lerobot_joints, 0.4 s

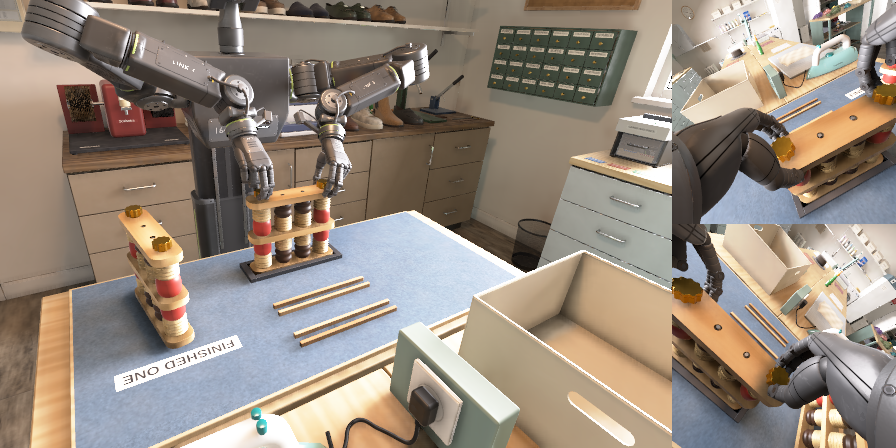R joints 122 34 -120 132 66 -65 99, 429 -76 209, -6 -1 -100, 99 10 -6, 18, tips 14 23 104, 20 54 105, 5 52 105, -9 35 47, -18 35 43. L joints 113 48 -119 139 47 -58 114, 427 75 193, 0 -34 -94, -100 0 0, 44, tips 13 -12 104, 20 -69 105, 5 -69 105, -9 -36 47, -18 -35 43. Torso joints 798. Base. Camera 1161 -347 526, -75 48 -45, 51 86 5
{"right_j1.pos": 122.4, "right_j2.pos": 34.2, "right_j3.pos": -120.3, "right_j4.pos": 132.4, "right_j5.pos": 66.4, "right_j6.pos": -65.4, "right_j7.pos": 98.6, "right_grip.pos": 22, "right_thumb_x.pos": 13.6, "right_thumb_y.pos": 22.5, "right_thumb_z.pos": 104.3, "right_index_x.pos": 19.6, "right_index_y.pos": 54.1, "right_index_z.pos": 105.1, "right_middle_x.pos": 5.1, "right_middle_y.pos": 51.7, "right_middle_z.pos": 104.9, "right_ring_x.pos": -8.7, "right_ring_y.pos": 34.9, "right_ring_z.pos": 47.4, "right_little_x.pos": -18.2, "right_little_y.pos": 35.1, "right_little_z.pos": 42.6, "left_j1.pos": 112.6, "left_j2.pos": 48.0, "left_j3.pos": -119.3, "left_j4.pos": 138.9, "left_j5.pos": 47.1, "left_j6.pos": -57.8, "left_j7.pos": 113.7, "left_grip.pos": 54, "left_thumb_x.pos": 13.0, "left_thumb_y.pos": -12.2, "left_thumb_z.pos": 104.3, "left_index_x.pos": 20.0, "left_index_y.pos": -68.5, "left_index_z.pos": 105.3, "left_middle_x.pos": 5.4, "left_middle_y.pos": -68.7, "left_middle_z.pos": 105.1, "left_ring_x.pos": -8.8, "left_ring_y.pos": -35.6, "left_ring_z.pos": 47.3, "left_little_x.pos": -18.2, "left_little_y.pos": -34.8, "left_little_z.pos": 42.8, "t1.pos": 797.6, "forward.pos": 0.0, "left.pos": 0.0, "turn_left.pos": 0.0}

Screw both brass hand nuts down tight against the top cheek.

{"right_j1.pos": 125.0, "right_j2.pos": 27.3, "right_j3.pos": -121.8, "right_j4.pos": 130.5, "right_j5.pos": 72.1, "right_j6.pos": -71.4, "right_j7.pos": 115.7, "right_grip.pos": 4, "right_thumb_x.pos": 19.1, "right_thumb_y.pos": 55.6, "right_thumb_z.pos": 88.4, "right_index_x.pos": 17.1, "right_index_y.pos": 35.9, "right_index_z.pos": 98.0, "right_middle_x.pos": 4.3, "right_middle_y.pos": 35.6, "right_middle_z.pos": 96.4, "right_ring_x.pos": -8.7, "right_ring_y.pos": 35.9, "right_ring_z.pos": 46.4, "right_little_x.pos": -17.9, "right_little_y.pos": 35.1, "right_little_z.pos": 42.4, "left_j1.pos": 112.5, "left_j2.pos": 48.1, "left_j3.pos": -119.3, "left_j4.pos": 138.9, "left_j5.pos": 47.0, "left_j6.pos": -57.8, "left_j7.pos": 113.7, "left_grip.pos": 36, "left_thumb_x.pos": 15.9, "left_thumb_y.pos": -47.1, "left_thumb_z.pos": 92.5, "left_index_x.pos": 18.1, "left_index_y.pos": -48.9, "left_index_z.pos": 101.5, "left_middle_x.pos": 4.7, "left_middle_y.pos": -50.1, "left_middle_z.pos": 99.6, "left_ring_x.pos": -9.0, "left_ring_y.pos": -35.8, "left_ring_z.pos": 47.2, "left_little_x.pos": -17.8, "left_little_y.pos": -34.8, "left_little_z.pos": 42.7, "t1.pos": 797.9, "forward.pos": 0.1, "left.pos": 0.1, "turn_left.pos": 0.0}
